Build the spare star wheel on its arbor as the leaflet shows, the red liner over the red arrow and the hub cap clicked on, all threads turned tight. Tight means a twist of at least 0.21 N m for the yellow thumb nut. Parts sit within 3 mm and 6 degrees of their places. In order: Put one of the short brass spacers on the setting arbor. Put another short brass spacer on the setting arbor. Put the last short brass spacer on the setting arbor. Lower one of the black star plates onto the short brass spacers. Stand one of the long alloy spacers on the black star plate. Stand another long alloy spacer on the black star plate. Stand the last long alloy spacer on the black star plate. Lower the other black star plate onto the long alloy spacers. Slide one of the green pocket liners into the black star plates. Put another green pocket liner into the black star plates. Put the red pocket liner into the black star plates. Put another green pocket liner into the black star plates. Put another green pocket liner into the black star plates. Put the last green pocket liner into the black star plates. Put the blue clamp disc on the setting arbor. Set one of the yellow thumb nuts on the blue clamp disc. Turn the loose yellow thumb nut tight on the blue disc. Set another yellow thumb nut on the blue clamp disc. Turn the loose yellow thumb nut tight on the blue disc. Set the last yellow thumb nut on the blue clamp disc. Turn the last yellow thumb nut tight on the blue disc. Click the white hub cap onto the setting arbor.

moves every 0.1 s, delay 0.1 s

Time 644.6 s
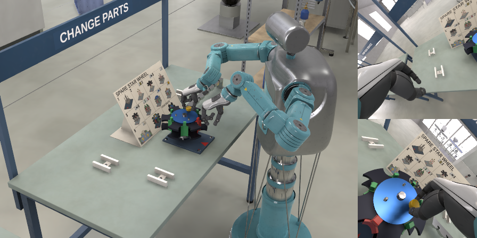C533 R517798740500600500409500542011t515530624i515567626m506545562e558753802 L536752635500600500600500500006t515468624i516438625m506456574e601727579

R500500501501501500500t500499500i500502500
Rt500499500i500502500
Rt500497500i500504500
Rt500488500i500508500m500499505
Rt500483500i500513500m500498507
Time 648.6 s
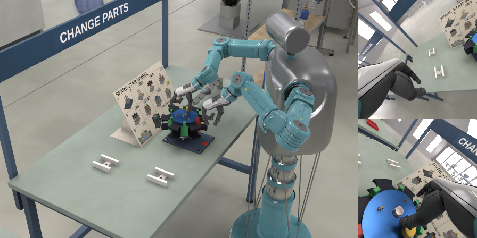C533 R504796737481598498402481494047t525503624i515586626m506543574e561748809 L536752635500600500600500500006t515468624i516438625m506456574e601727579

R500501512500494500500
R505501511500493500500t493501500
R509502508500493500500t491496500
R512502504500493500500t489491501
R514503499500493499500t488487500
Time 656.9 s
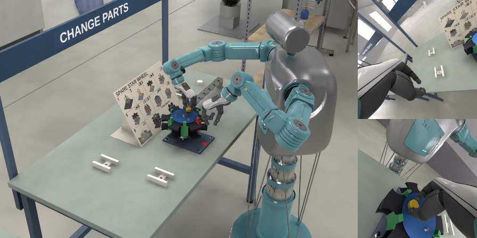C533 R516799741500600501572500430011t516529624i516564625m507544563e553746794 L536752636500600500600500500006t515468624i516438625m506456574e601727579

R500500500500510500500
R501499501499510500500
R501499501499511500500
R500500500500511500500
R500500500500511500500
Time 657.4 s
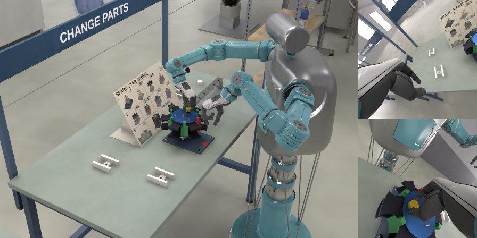C533 R516799741500600500558500418011t515529624i516564625m507544563e555747800 L536752636500600500600500500006t515468624i516438625m506456574e601727579

R501499500500515500500e506497514
R500500500500522500500
R500500500500528500500
R501499501500530500500
R501499500499526500500
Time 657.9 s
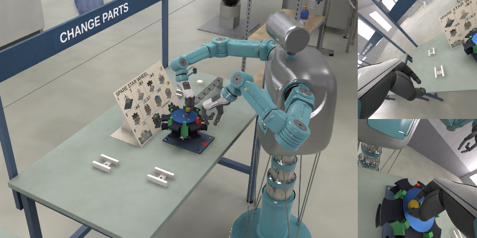C533 R516799741500600501528501404011t515529624i516564625m507544563e560746808 L536752636500600500600500500006t515468624i516438625m506456574e601726579

R500499500499519500500e508495514
R500499500499513500500
R500499500500511500500
R500499500500511500500
R500499500500511500500t511529489i503475490m500501500
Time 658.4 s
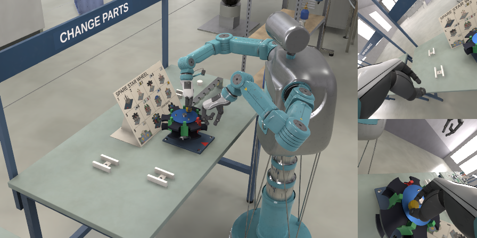C533 R517799741500600500496500400011t513529624i516564625m507544563e564745815 L536752636500600500600500500006t515468624i516438625m506456574e601727579

R500499500500510500500
R500499500500510500500
R499499500500511500500
R499499500500511500500t512530488
R499499500500511500500
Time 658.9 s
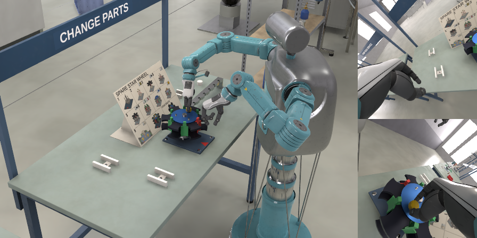C533 R517799740501600500478500403012t513528624i515564625m507545563e566744818 L536752636500600500600500500006t515468624i516438625m506456574e601727579

R500499500500511500500
R501500500500515500500e504492506
R501500500500523500500
R501500500500529500500
R500500500500531500500
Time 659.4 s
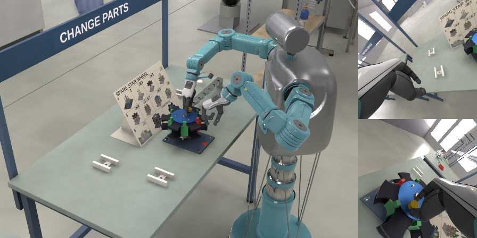C533 R516799741500600500453500412011t513529624i515564625m507545563e567741820 L536752636500600500600500500006t515468624i516438625m506456574e601727579

R500499500500527500500t514529489
R500499500500519500500
R500499500500514500500
R500499500500512500500t516529488
R500499500500511500500
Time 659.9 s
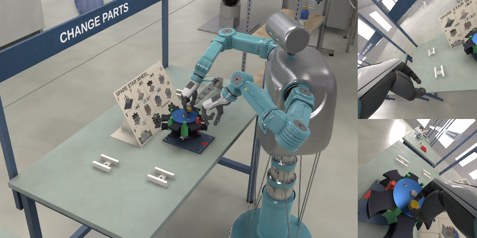C533 R516799741500600500422500437011t511529624i516564625m507545563e568741821 L536752636500600500600500500006t515468624i516438625m506456574e601727579

R500499500500511500500
R500500500500497500500
hold
hold
hold
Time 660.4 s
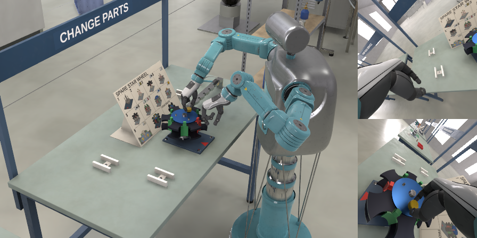C533 R516799741500600500420500440011t513529624i516564625m507545563e568741821 L536752636500600500600500500006t515468624i516438625m506456574e601727579

Rt516530488
Rt510518495i501484495
R501499499t502503499i500497499
Rt500499500i500501500
R500498500t501499500i501501500
Rt501499500i500502500
Rt501498500i500502500
Rt501494500i499506500m500499503
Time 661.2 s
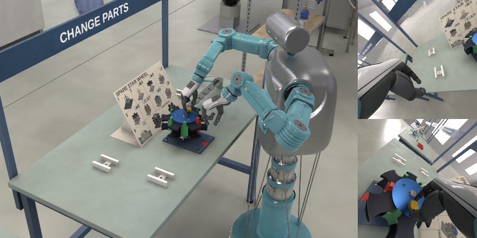C533 R516798740500600500420500440015t512526624i517567625m507545563e568741820 L536752636500600500600500500006t515468624i516438625m506456574e601727579

Rt502495500i499505500m500498507
Ri499502500m500498507
R500495501t502497500i500503500m500500507
R501482501i500502500m500500505
R506471506i500502500
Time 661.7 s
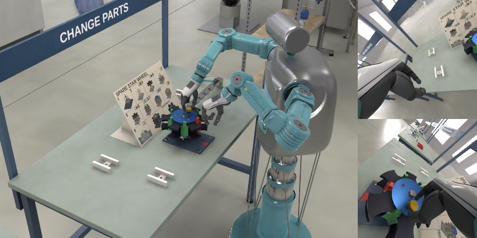C533 R516798741500600500420500441022t514521624i516572625m507543571e568741821 L536752636500600500600500500006t515468624i516438625m506456574e601727579

R515468518
R522473528500495500500
R523481529500486500500
R521489526500476499500
R518495523500468499500m500500501
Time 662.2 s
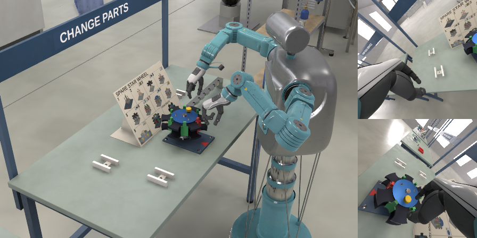C533 R524784750499600500425499434025t515519624i516574625m507543574e578735830 L536752636500600500600500500006t515468624i516438625m506456574e601727579

R517500522500463500500
R517504523500462500500
R518510524500463500500e510504506
R520518525500465500500
R522525527500467500500
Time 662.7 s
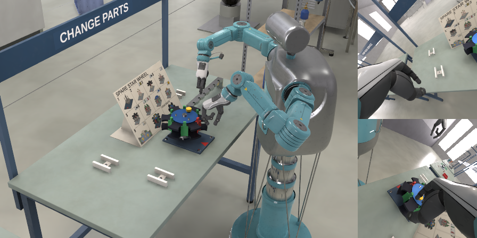C533 R534785763500600500479500402025t515519624i516574625m507543574e587736837 L536752636500600500600500500006t515468624i516438625m506456574e601727579

R524531529501469500500
R524535531501470500500
R524536531501470500500
R524536530500470500500
R524536530500470500500
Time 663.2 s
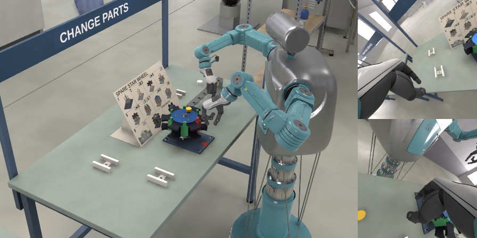C533 R547801778500600500535500406025t515519624i516574625m507543574e592742839 L536752636500600500600500500006t515468624i516438625m506456574e601727579

R524536530501470500500
R524536530501470500500e501505500
R522533528501472500500
R517525522500478500500
R511517514500486500500
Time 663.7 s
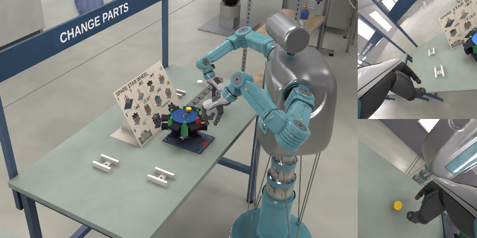C533 R560820794500600500578500438025t515519624i516574625m507543574e594746839 L536752636500600500600500500006t515468624i516438625m506456574e601727579

R505508506501493500500
hold
hold
hold
hold
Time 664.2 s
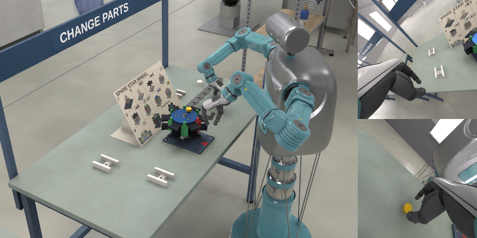C533 R563824797500600500586500449025t515519624i516574625m507543575e594747839 L536752636500600500600500500006t515468624i516438625m506456574e601727579

hold
hold
R500500499
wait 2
R500503500
R500508500
R500515500
R500519500
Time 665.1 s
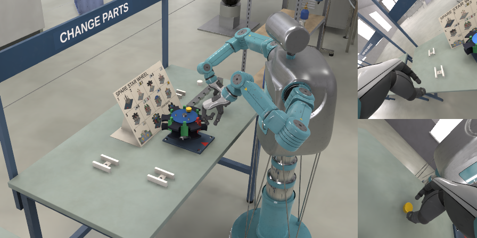C533 R563826797500600500586500449025t515519624i516574625m507543574e593748839 L536752636500600500600500500006t515468624i516438625m506456574e601727579

R500516500
R500511499
R500505500
hold
hold
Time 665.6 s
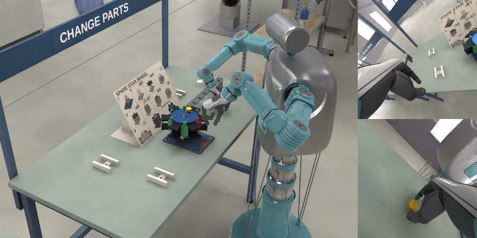C533 R563833797500600500586500449025t515519624i516574625m507543575e592751837 L536752636500600500600500500006t515468624i516438625m506456574e601727579

R500500500
Rt500502500i500498500
Rt500505500i500496500
Ri500496500
Rt500504500i500496500
Rt500503500i500496500
Rt500503500i500496500
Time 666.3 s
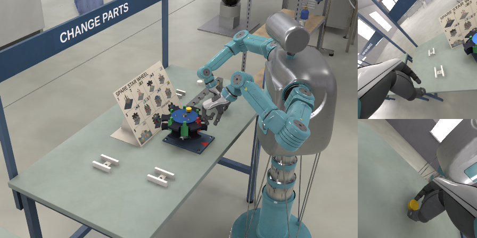C533 R563833797500600500586500449017t515524624i516569625m507543574e592751837 L536752636500600500600500500006t515468624i516438625m506456574e601727579

Rt500503500i500496500
Rt500503500i500496500
Rt500499500i499500500
Rt501508498i501492498m500500499
Rt501517496i502484495m500500497
Rt502523493i504478492
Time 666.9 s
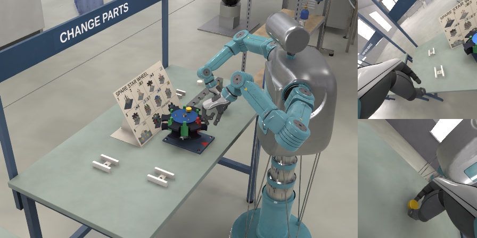C533 R563832797500600500586500449013t515527624i515566625m507543574e592751837 L536752636500600500600500500006t515468624i516438625m506456574e601727579

Ri503479492m500500497
Rt502522493i503477492m500500497
Rm500500497
Rm500500497
hold
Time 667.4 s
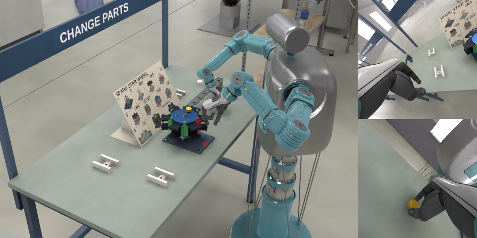C533 R563833797500600500586500449011t515528624i516564625m507543569e592751837 L536752636500600500600500500006t515468624i516438625m506456574e601727579

Rm500500497
R500498500
R500488500m500500497
R500477498500502500500
R497468489500508500500
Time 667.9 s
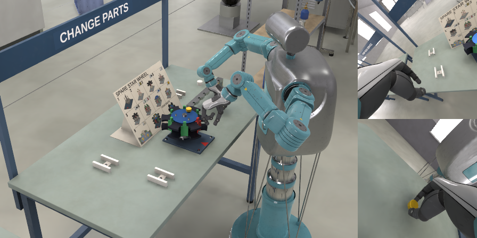C533 R563829797500600500586500449011t515528624i516564625m507543565e592750838 L536752636500600500600500500006t515468624i516438625m506456574e601727579

R493463479500516500500m500501498
R490464469500523500500
R489467463499527500500
R488469460499529500500e499489501
R488469460499530500500
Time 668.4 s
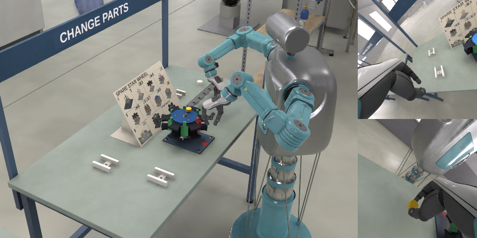C533 R558811783499600500562501421011t515528624i516564625m507544563e595745840 L536752636500600500600500500006t515468624i516438625m506456574e601727579

R487469460499530500500
R486470460499528500500
R484474459499524500500
R481477458500519500500
R477481457500513500500
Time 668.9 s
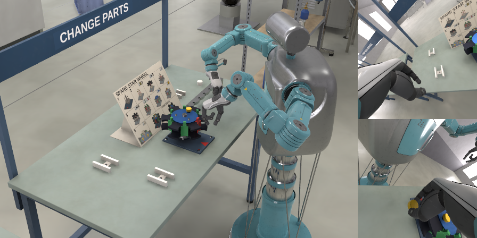C533 R550796761499600500518500402011t515528624i516564625m507544563e591741838 L536752636500600500600500500006t515468624i516438625m506456574e601727579

R474485457499509500500
R471490459499507500500e463495472
R468492461500505500500e464494469
R465495463500504500500e466497466
R463498464499503501500e469500464
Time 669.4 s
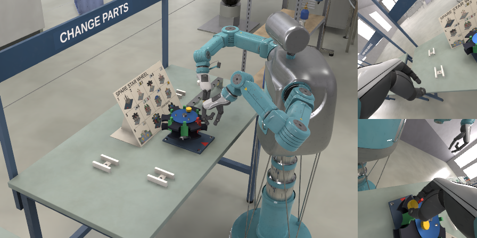C533 R535789739500600501503501400011t515528624i516564625m507544563e572739825 L536752636500600500600500500006t515468624i516438625m506456574e601727579

R462500465499503501500e472501463
R463501467e475501462
R471507475500502501500
R482513485
R492515494
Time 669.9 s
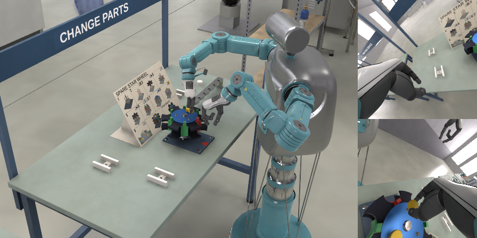C533 R518791723500600500499500400011t515528624i516564625m507544563e557739806 L536752636500600500600500500006t515468624i516438625m506456574e601727579

R497512499
R500507500500500500500
hold
R500500500
hold
hold
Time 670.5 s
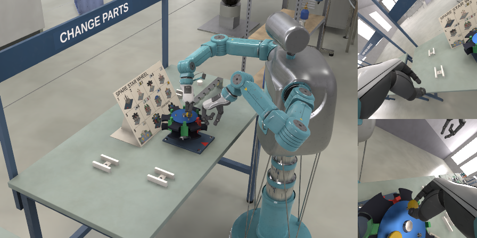C533 R516795722500600500499500400011t515528624i516564625m507544563e556742803 L536752636500600500600500500006t515468624i516438625m506456574e601727579

R500501500
R500503500
R499503500
R499503500
R500504500
R500505500
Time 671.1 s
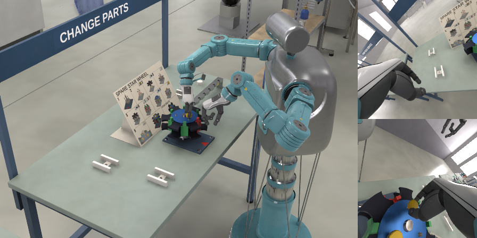C533 R516796722500600500499500400011t515528624i516564625m507544563e556743803 L536752636500600500600500500006t515468624i516438625m506456574e601727579

R500505500
R500504500
hold
hold
R500501500500516500500
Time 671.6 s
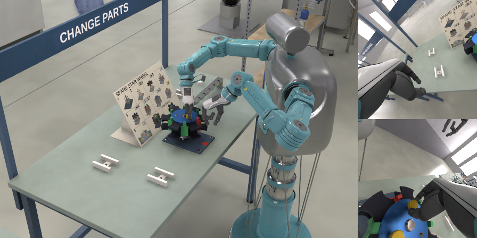C533 R516798722500600500499500400011t515528624i516564625m507544563e556744803 L536752636500600500600500500006t515468624i516438625m506456574e601727579

R500500501500532500500
R500500501500539500500
R500500501500539500500
R500500501500539500500t504523492i503479492m500501500
R501500501500542500500
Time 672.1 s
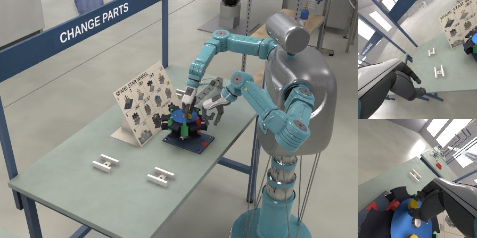C533 R516798722500600501445500417011t515528624i516564625m507544563e558738808 L536752636500600500600500500006t515468624i516438625m506456574e601727579

R501500501500546500500
R500500501500550500500
R500500500500553500500
R501500500500555500500e485507460
R501500500500555500500
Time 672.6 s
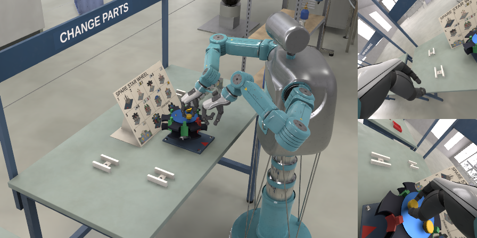C533 R516798723500600500401500490011t516529624i516565625m507545563e554740800 L536752636500600500600500500006t515468624i516438625m506456574e601727579

R501500500500548500500t502515496i502485495
R501499499501529500500t500504499i500496499
R500498498501504500500t500499500i500501500
R500499498500475500500t500499500i500501500e503490519
R500499499500461500500t501498500i501501500
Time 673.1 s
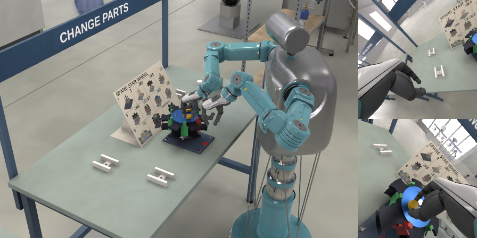C533 R516798722500600500407500536014t515527624i516567626m507545563e550743784 L536752636500600500600500500006t515468624i516438625m506456574e601727579

R501499501500473500500t501498500i501502500
Rt500493500i500506500m500499503
Rt499489500i499511500m500499506
R500500499500500500500t499485500i499515500
Rt499487500i499513500m499500506
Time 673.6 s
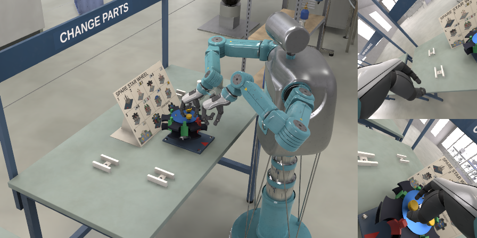C533 R516797722500600500400500505027t515518624i516576626m507544567e552741793 L536752636500600500600500500006t515468624i516438625m506456574e601727579

Rm499500505
Rt500496500m500499505
hold
R500500500500500501500
R501500500500500504500
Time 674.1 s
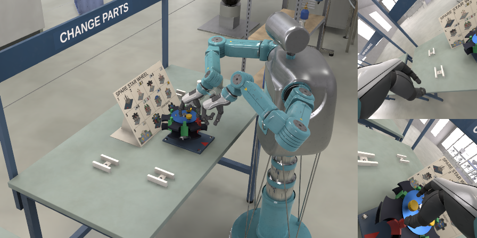C533 R516797722499600500400499505043t515507624i515586626m506543574e552741793 L536752636500600500600500500006t515468624i516438625m506456574e601727579

R500500501500500509500
R497498501500500513500
R494497500500500513500
R492498500
R491500498500499502500
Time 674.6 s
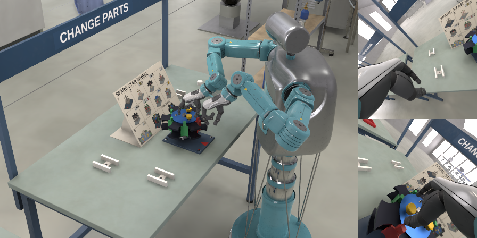C533 R514796722482598501402482505043t515507624i515586626m506543574e552742794 L536752636500600500600500500006t515468624i516438625m506456574e601727579

R488500493500498501500
R485500488500496500500
R484500490500495500500
R484500495500495501500t501504500e499495497
R485500502500496501500t500507500e501495503
